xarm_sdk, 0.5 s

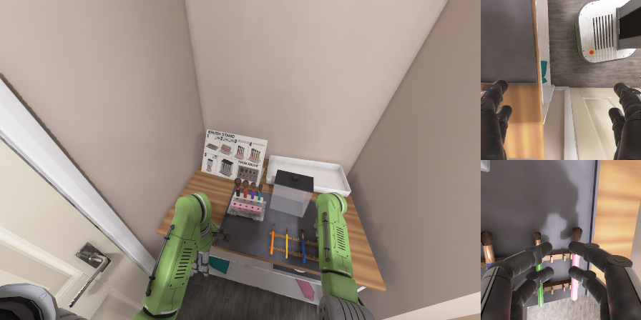R 484 -359 897, 5 -29 -96, -14 -95 28, 19, tips 19 -18 146, 18 17 146, -18 18 146, -18 -18 146. L 365 130 987, 3 -5 -100, -98 20 -4, 126, tips 18 74 147, 18 -74 147, -18 -74 147, -18 74 147. Base. Camera 118 5 1601, 78 5 -62, 6 -100 0
right.set_servo_cartesian([483.8, -358.9, 896.6, 163.4, -4.8, -6.7])
right.set_gripper_position(129)
right.move_thumb(18.5, -17.7, 146.3)
right.move_index(18.4, 17.5, 146.4)
right.move_middle(-18.4, 17.5, 146.4)
right.move_ring(-18.4, -17.6, 146.4)
left.set_servo_cartesian([365.4, 130.4, 986.8, -177.7, -2.4, -101.7])
left.set_gripper_position(850)
left.move_thumb(18.4, 74.0, 146.6)
left.move_index(18.4, -74.1, 146.5)
left.move_middle(-18.4, -74.1, 146.5)
left.move_ring(-18.4, 74.1, 146.5)
base.move(0.0, 0.0, 0.0)

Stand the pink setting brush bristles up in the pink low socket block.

right.set_servo_cartesian([459.9, -398.7, 877.4, 162.0, -0.1, -9.9])
right.set_gripper_position(130)
right.move_thumb(18.5, -17.8, 146.3)
right.move_index(18.4, 17.1, 146.3)
right.move_middle(-18.4, 17.0, 146.3)
right.move_ring(-18.4, -17.1, 146.3)
left.set_servo_cartesian([365.3, 130.3, 986.9, -177.8, -2.5, -101.7])
base.move(0.1, 0.0, 0.0)
